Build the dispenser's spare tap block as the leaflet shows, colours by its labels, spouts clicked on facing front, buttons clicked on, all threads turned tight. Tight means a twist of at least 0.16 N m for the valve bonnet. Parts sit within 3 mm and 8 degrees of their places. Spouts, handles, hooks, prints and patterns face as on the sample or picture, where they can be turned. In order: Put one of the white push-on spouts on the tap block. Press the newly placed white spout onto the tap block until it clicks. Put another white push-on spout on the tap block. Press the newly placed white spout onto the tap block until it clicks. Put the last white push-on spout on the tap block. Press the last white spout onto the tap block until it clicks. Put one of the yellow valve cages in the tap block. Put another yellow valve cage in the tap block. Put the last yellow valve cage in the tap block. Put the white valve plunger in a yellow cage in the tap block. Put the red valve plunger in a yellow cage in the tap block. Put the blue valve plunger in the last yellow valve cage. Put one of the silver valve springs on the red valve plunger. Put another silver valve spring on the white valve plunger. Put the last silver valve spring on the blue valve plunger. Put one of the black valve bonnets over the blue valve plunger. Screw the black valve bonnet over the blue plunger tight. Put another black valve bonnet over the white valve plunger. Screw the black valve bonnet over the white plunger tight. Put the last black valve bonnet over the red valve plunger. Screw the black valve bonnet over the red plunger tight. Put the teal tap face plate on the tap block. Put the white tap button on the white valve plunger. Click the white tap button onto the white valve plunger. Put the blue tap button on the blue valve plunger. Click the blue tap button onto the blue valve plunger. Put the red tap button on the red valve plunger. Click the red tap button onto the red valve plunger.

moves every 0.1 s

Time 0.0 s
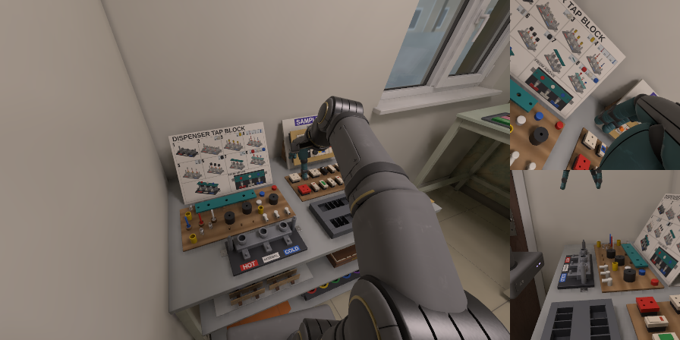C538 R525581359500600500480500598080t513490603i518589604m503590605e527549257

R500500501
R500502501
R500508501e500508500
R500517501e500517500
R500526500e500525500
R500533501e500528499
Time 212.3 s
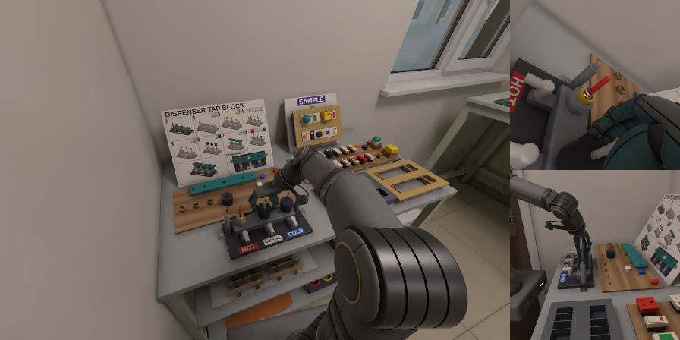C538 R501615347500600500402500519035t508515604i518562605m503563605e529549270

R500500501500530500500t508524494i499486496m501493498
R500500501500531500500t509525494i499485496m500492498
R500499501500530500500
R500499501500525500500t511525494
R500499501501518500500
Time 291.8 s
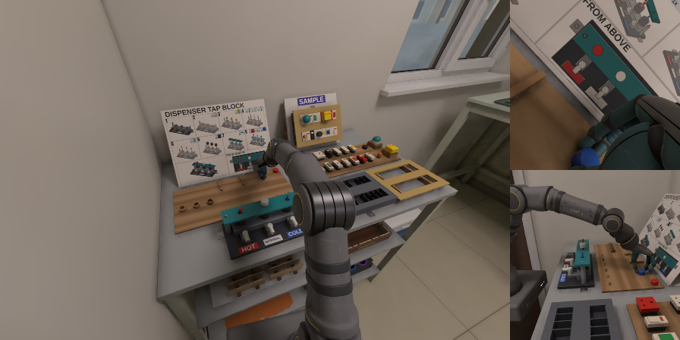C538 R501627404500600500466500594017t513522605i518551606m503553606e524563304

R501492498
R503483493
R508474478
R514470462
R518468449
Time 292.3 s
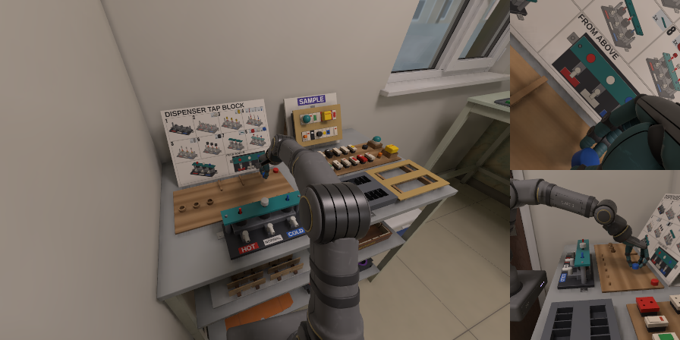C538 R504619396500600501466499594017t513522605i518551606m503553606e525558298

R520468443
R521469441
R521469440
R521469440
R521469441
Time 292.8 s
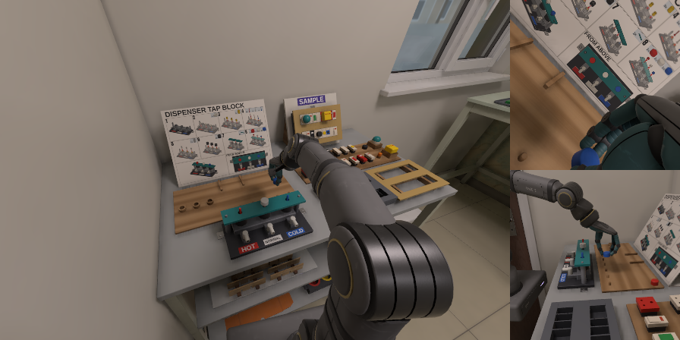C538 R513606371500600501466499594017t513522605i518551606m503553606e527549272

R520472445
R517478451
R513491464
R508504477
R504509490
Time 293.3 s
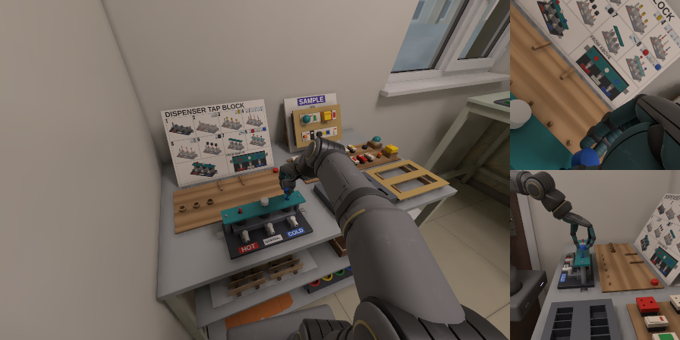C538 R518601355500600501466499594017t513522605i518551606m503553606e527549253

hold
R501502500
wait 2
R500501501
R500504501
R500506501
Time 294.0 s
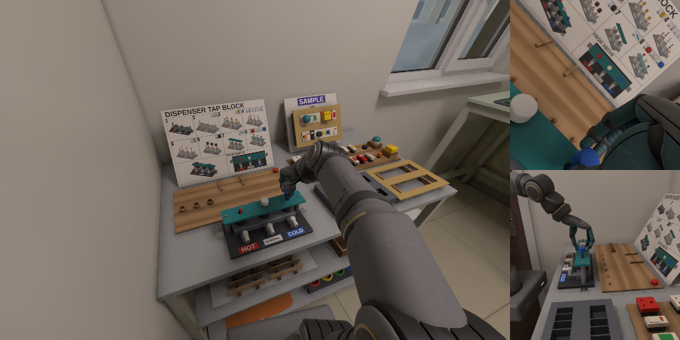C538 R519602354500600500466500594017t513522605i518551606m503553606e527549253

R501507500
R501506500
R501505500
hold
R500501501
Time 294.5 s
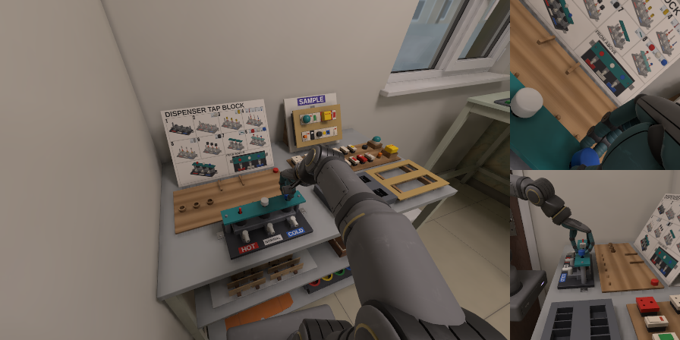C538 R519605354500600500466500594017t513522605i518551606m503553606e527549253

hold
hold
hold
R500500501499498500500t501505499
R500500501500497500500t500502500i500499500m500499500
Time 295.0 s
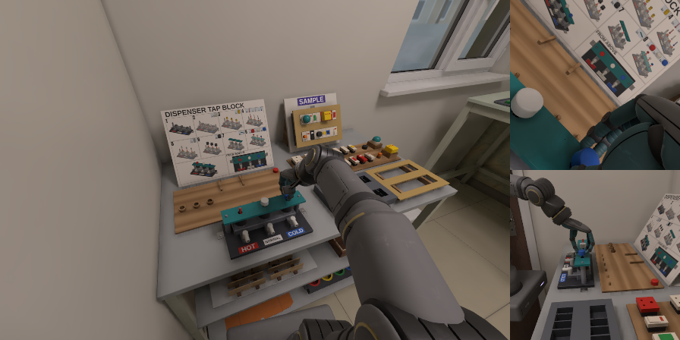C538 R519605354500600500465500594017t513522605i518551606m503553606e527549253

R500499501500497500500t500499500i500501500m500501500
R500496500500498500500t500499500i500501500m500502500
R500491500t500498500i500502500m500502500
R501485501t500498500i500503500m500503500
R500485505t500495500i500508500m500506500
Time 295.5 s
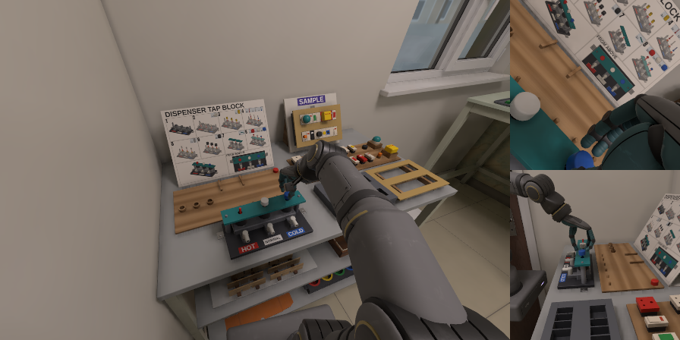C538 R519601354500600500463500593023t513519605i518554606m503557606e527549253

R500488509i500509499m500506499
R499496516t500498499
R498501519
R498503515i499501500
R499502509m501500500
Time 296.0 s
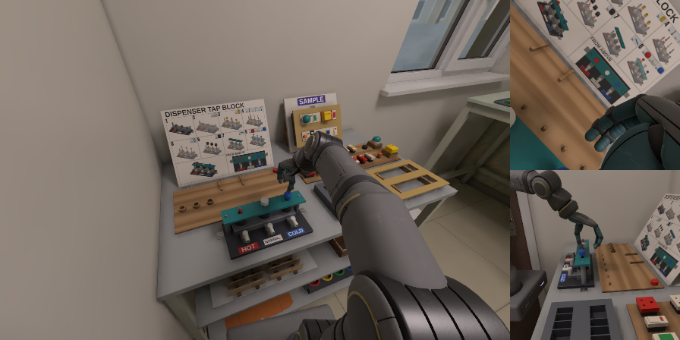C538 R518600360500600500463500593033t513517604i518562605m503562605e527549258

hold
hold
hold
R500502500
R500505500
R500508501
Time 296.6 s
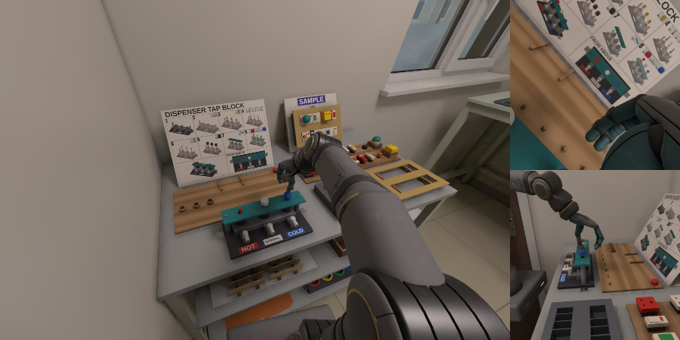C538 R518601360500600500463500593033t513517604i517562605m504562605e527549259

R501510501
R501510501
R501511501
Rt499500501
hold
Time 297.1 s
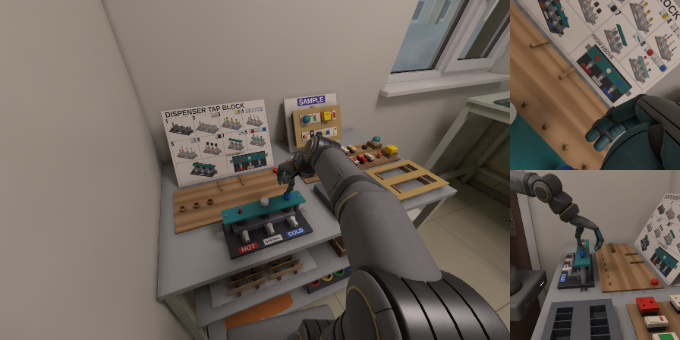C538 R518602360500600500463500593031t514519603i517562605m504562605e527549260

hold
Rt498498501
R500505502t498493501i500503500m500503500
R500496503t498492501
R499493514500502500500t498492501
R499495532501505500500t499494501
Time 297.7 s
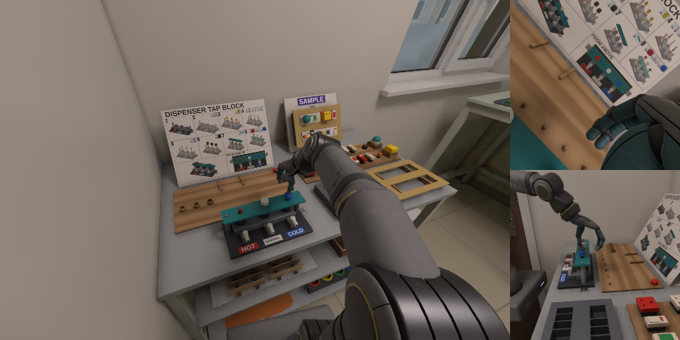C538 R518601361500600499464501593039t512512605i517565605m504564605e527549260

R498503551501511500500t500499500
R498514562501516500500t501502500
R498522566501520500500
R498526566501522500500t501502499
R498528566501523500500
